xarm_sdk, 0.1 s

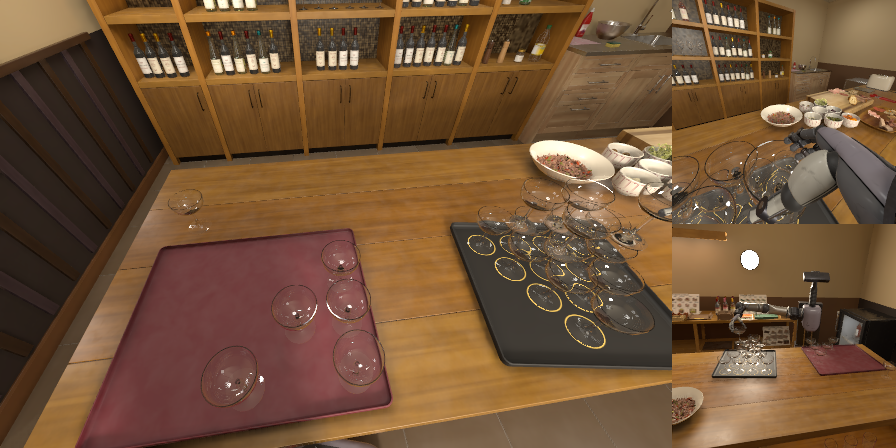R 554 -540 1195, 47 53 -71, 74 -67 -1, 81, tips 10 -8 104, 18 89 103, 3 89 102, -12 83 102. Base. Camera 130 7 1499, 68 9 -72, 13 -99 0
arm.set_servo_cartesian([554.0, -540.1, 1195.3, -179.5, -44.9, 47.6])
arm.set_gripper_position(850)
arm.move_thumb(10.4, -7.9, 103.6)
arm.move_index(18.3, 88.9, 102.9)
arm.move_middle(2.8, 88.6, 102.5)
arm.move_ring(-11.8, 82.8, 102.0)
base.move(0.0, 0.0, 0.0)

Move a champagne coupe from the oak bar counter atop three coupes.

arm.set_servo_cartesian([555.2, -538.0, 1176.7, -180.0, -43.9, 48.0])
arm.set_gripper_position(725)
arm.move_thumb(10.9, 1.7, 105.7)
arm.move_index(18.5, 85.4, 104.8)
arm.move_middle(3.0, 83.5, 102.9)
arm.move_ring(-11.2, 81.6, 102.0)
